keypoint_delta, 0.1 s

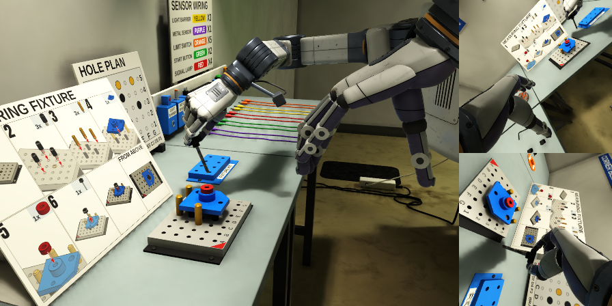R -80 280 903, -45 83 32, -60 -1 -80, 17, tips 15 24 124, 15 68 125, 7 45 62, -10 43 56, -22 41 51. L 143 162 418, 0 100 0, 91 0 -43, 96, tips 15 12 123, 21 -106 124, 4 -106 125, -13 -107 122, -28 -104 102. Base. Camera 415, 0 33 94, 100 1 0

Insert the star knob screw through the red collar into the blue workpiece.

R527499440463472507481472531t501519495i502482495m500500500r500500500l501499501 L500500500500500500500500500 B500500500
